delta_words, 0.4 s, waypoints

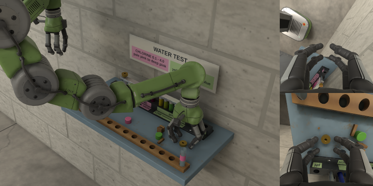R 158 755 888, 0 100 0, -85 0 52, 40, tips 19 -28 147, 18 28 146, -18 28 147, -18 -28 146. L -335 614 1285, 0 100 0, 20 0 98, 16, tips 18 16 146, 18 -16 147, -18 -16 147, -18 16 147. Base. Camera 770, 0 54 84, 100 -1 0

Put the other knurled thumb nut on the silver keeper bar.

R right 0 close 25t500514500i500486500m500486500r500514500 L open 17t500509500i500492500m500491500r500509500 B500500500
